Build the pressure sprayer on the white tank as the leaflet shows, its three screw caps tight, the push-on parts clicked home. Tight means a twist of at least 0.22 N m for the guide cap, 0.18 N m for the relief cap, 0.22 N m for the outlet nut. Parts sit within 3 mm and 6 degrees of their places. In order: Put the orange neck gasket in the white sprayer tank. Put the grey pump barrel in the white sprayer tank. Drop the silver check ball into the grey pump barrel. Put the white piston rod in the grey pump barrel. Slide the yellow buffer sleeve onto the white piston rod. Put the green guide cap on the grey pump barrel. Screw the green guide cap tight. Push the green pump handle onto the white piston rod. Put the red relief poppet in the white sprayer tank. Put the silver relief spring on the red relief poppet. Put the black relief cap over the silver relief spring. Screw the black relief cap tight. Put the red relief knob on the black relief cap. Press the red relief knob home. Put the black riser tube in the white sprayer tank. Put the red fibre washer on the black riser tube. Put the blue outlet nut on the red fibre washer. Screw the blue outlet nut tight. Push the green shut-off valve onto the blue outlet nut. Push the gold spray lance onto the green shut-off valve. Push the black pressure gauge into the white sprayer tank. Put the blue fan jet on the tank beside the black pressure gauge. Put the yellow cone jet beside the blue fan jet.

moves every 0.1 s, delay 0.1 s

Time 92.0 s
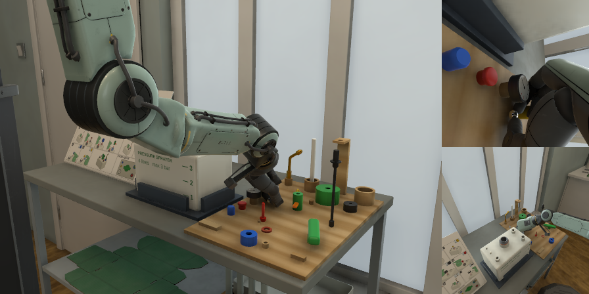C514 R531596482550585517468500595000t522541628i525569630m508552587r487549577e461518384

Ri500497499m500500496r500500497
Rt500503499m500500496r500500497
Ri500496499m500500496r500501497
Rr500501497
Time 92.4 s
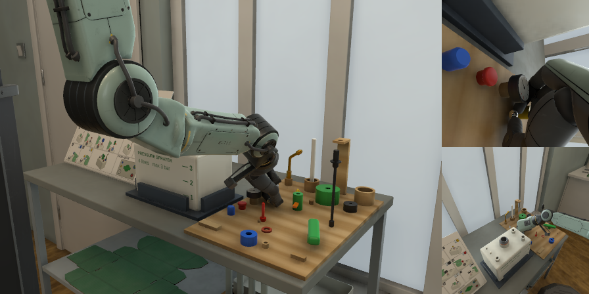C514 R531596482550585517468500595000t522542628i524569630m508552582r487549573e461518384

hold
Rm500501498r500501498
hold
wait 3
R500497500
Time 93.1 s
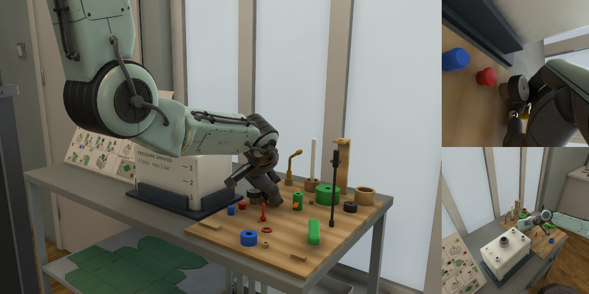C514 R531596482550585517468500595000t522541628i524568631m508553578r487551569e461518384

R500492500
R499486500t501503499
R498481501t500502500i500498500
R494471502t500502500
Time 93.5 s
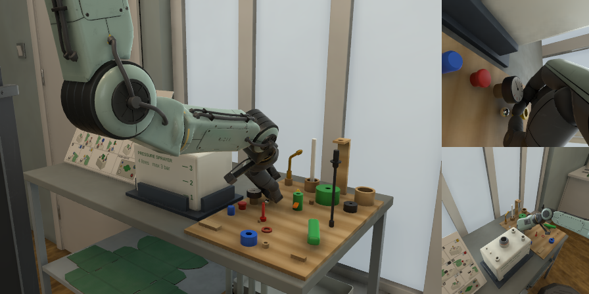C514 R531593482550585517468500595000t523544627i525565630m508553578r487551569e460518383

R490462503t500501501i500499501m500500512r500498511
R488457504t500503501i500498501
R487455505t500503501r500499508
R490466504t499504501
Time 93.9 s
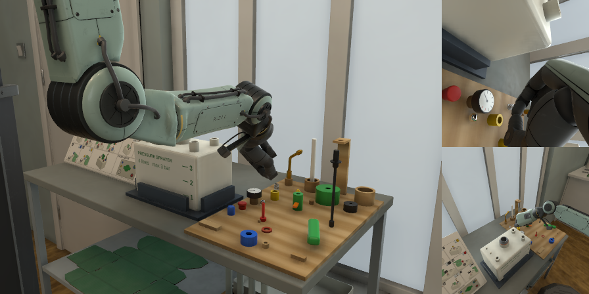C514 R527577483550585517468500595000t523546628i525564631m508552587r487548578e457519380

R495485502t500501500i500498499m499500500
Rt500502498i500497498m500500497r500500497
Rt501502498i501496498m500499496r500500496
R500500500m500500497
